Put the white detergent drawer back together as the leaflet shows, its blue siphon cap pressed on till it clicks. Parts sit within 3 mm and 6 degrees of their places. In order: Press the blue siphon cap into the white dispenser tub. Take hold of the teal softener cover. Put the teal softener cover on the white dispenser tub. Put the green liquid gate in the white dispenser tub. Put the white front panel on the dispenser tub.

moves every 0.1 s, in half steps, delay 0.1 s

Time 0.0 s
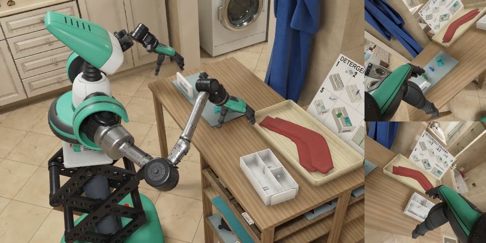C538 R534736546501600500596499527096t515488623i521606624m504606625r487607622l472604602e469733478 L471737642500600500404500473096t515512623i521394624m504394625r487393622l472396602e411729702

hold
R500494500 L498494499
R498482499e495478497 L498484499e500492496
R497466501501500498500e490460497 L498468499501500498500e498482492
R496450500e486442496 L497454501e492466490
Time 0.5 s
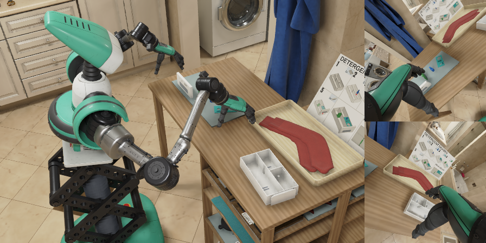C538 R534734546501600500596500527096t515488623i521606624m504606625r487607622l472604602e469731479 L471735642500600500404500473096t515512623i521394624m504394625r487393622l472396602e412729702

R496446500e489440498 L496446500e494460490
R498442499e492440502 L498440499e499458490
R500450500e492446502 L500448500e496460491
R502456501e492450502 L502454501e491460492
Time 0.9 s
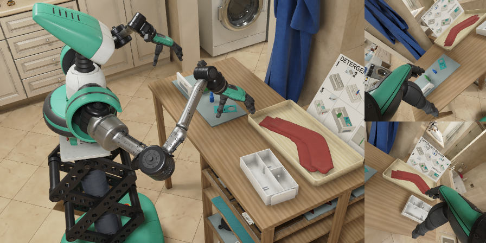C538 R533722546501600500596499527096t515488623i521606624m504606625r487607622l472604602e467719478 L470724642501600500404501473096t515512623i521394624m504394625r487393622l472396602e411721700

R500456500e490448501 L500456500e490458494
R500454500e490446501 L498454499e491458492
R498452499e493446500 L498454499e492458493
R500456500e493450500 L500454500e494460494
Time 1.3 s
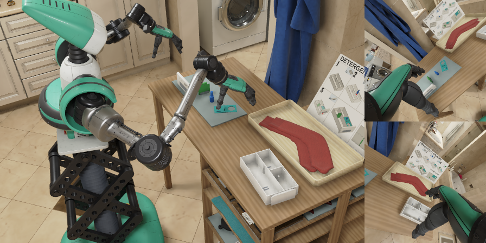C538 R533713546501600500596499527096t515488623i521606624m504606625r487607622l472604602e465709479 L470715642500600500404500473096t515512623i521394624m504394625r487393622l472396602e410713698

R502460501e495454501 L502460501e494464494
R502464501e495456501 L502462501e494466494
R500464500e495456501 L502464501e494466494
R500464500e495456501 L500462500e495468492
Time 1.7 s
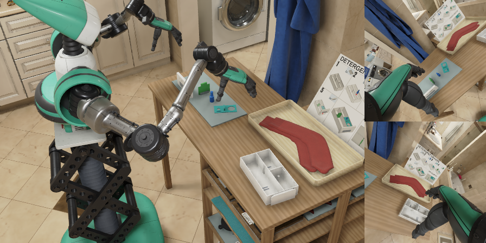C538 R533705546501600500596499527096t515488623i521606624m504606625r487607622l472604602e464699479 L471706642500600500404500473096t515512623i521394624m504394625r487393622l472396602e408705697

R500464500e493454500 L500464500e495468492
R500472500499500502500e492454498 L501470498499500502500e492470493
R500486500e494470499 Le496486495
R502496501
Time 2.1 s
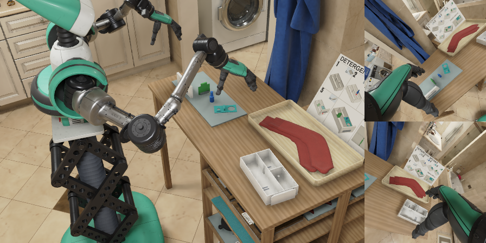C538 R533699546500600500596500527096t515488623i521606624m504606625r487607622l472604602e463690479 L471700642500600499404500473096t515512623i521394624m504394625r487393622l472396602e407698695

hold
hold
hold
hold
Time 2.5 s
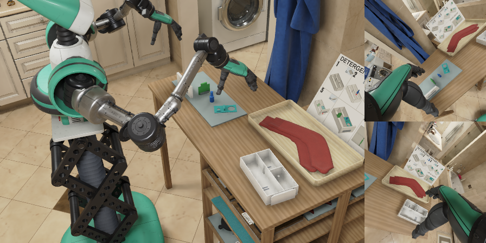C538 R534699546500600500596500527096t515488623i521606624m504606625r487607622l472604602e463689479 L471700642499600500404499473096t515512623i521394624m504394625r487393622l472396602e407698695

B500500499
B502497493
B506493481
L503498499 B511488468
